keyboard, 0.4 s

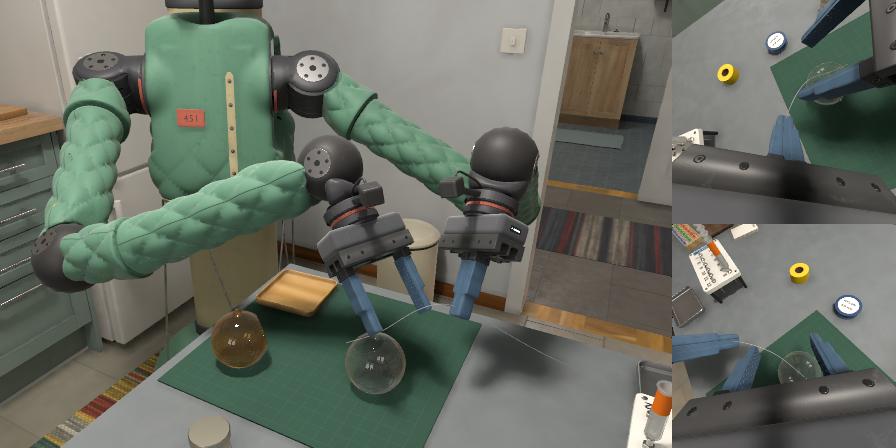R 77 377 554, 41 71 -58, -82 0 -58, 70. L 161 383 574, -31 78 -55, -44 39 81, 0. Camera 1303, 0 42 91, 100 0 0

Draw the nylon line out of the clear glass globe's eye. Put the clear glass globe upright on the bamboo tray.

R> a12 f17 w11 z28
